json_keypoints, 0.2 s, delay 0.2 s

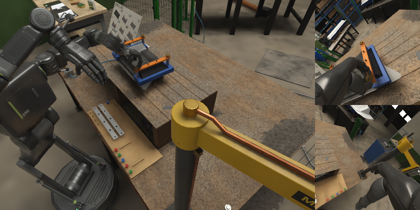R 431 71 639, 0 0 -100, 100 0 0, 96, tips 15 -12 123, 21 106 124, 4 106 125, -13 107 122, -28 104 102. L 405 462 394, 0 0 -100, -53 -85 0, 18, tips 13 -30 124, 23 -63 125, 5 -63 124, -10 -41 58, -21 -40 53. Base. Camera 885 -399 1090, -27 63 -73, 94 33 -5
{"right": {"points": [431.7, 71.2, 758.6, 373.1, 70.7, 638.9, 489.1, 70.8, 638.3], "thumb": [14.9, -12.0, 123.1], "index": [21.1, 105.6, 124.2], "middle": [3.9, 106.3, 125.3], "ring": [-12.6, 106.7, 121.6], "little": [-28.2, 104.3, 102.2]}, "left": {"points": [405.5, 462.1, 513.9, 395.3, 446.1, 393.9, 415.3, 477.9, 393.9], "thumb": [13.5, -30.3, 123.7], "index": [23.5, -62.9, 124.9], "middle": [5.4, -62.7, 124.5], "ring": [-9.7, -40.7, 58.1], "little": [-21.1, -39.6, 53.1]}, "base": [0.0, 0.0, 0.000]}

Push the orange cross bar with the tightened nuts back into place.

{"right": {"points": [431.4, 71.3, 758.6, 372.8, 70.9, 638.9, 488.8, 70.9, 638.4]}, "left": {"points": [404.7, 462.5, 514.7, 397.8, 454.2, 394.7, 412.3, 471.4, 394.8], "thumb": [19.0, -57.1, 112.8], "index": [22.0, -50.7, 120.9], "middle": [5.3, -51.7, 119.5], "ring": [-10.5, -41.6, 56.8], "little": [-21.5, -41.3, 51.1]}, "base": [0.0, -0.2, 0.000]}
